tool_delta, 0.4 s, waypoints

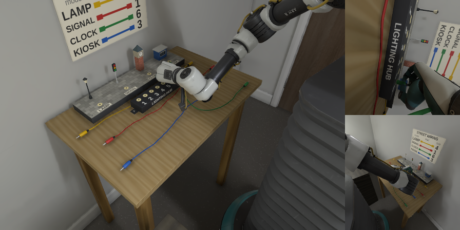R -21 586 858, 14 49 86, -98 -5 19, 0, tips 16 38 105, 18 58 108, 7 45 63, -10 43 56, -22 42 51. Base. Camera 633, -1 69 73, 100 1 0

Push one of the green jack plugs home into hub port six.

R498500499500500500500t507526480i507473478m500500499r500500500l500500500 B500500500
